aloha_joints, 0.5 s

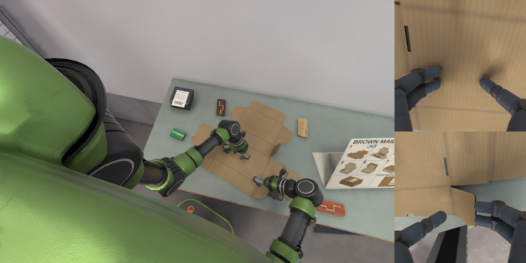R joints 3 -13 104 45 -93 89, 375 -147 63, 1 9 -100, 0 -100 -9, 40, tips 0 -29 129, 12 28 130, -12 28 130. L joints -14 6 77 40 -75 97, 478 47 11, 1 0 -100, 1 -100 0, 60, tips 0 39 137, 12 -38 138, -12 -38 138. Torso joints 739. Base. Camera 81 32 926, 39 25 -88, 53 -85 0
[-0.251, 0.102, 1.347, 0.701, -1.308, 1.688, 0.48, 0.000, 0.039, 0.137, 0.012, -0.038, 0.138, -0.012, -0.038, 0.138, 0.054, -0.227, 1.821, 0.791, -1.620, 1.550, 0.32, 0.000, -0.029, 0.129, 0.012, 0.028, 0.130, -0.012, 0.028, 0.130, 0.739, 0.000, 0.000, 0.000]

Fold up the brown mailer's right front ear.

[-0.252, 0.107, 1.311, 0.704, -1.290, 1.669, 0.55, 0.000, 0.046, 0.138, 0.012, -0.040, 0.140, -0.012, -0.040, 0.140, -0.184, -0.214, 1.825, 0.788, -1.465, 1.729, 0.28, 0.000, -0.029, 0.129, 0.012, 0.023, 0.130, -0.012, 0.024, 0.130, 0.738, 0.000, 0.000, 0.000]
